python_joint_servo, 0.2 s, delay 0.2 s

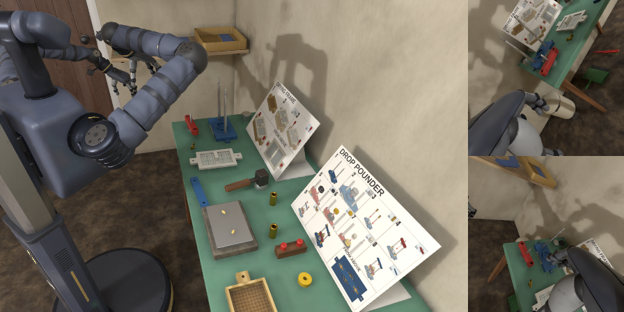R joints 118 12 -85 108 83 -96 95, 435 50 367, 0 0 -100, 100 0 0, 96, tips 15 -12 123, 21 106 124, 4 106 125, -13 107 122, -28 104 102. L joints -60 117 41 84 138 -43 -72, 569 387 160, 15 8 -98, -47 88 0, 68, tips 15 -6 124, 23 -88 126, 6 -89 125, -10 -40 66, -22 -39 59. Torso joints 685. Base. Camera -270 -834 837, 66 43 -61, 56 -83 2
right.servo_j([2.063, 0.210, -1.476, 1.882, 1.446, -1.676, 1.658])
right.gripper.move(0.096)
right.move_thumb(0.015, -0.012, 0.123)
right.move_index(0.021, 0.106, 0.124)
right.move_middle(0.004, 0.106, 0.125)
right.move_ring(-0.013, 0.107, 0.122)
right.move_little(-0.028, 0.104, 0.102)
left.servo_j([-1.040, 2.034, 0.708, 1.473, 2.417, -0.754, -1.248])
left.gripper.move(0.068)
left.move_thumb(0.015, -0.006, 0.124)
left.move_index(0.023, -0.088, 0.126)
left.move_middle(0.006, -0.089, 0.125)
left.move_ring(-0.010, -0.040, 0.066)
left.move_little(-0.022, -0.039, 0.059)
torso.move(0.685)
base.move(0.000, 0.000, 0.000)

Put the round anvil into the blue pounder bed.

right.servo_j([2.062, 0.211, -1.477, 1.879, 1.446, -1.674, 1.655])
left.servo_j([-1.044, 2.038, 0.711, 1.467, 2.421, -0.756, -1.251])
left.move_thumb(0.015, -0.005, 0.124)
left.move_index(0.023, -0.088, 0.125)
left.move_middle(0.007, -0.089, 0.125)
left.move_ring(-0.010, -0.041, 0.066)
left.move_little(-0.021, -0.039, 0.059)
base.move(0.100, 0.000, -0.001)
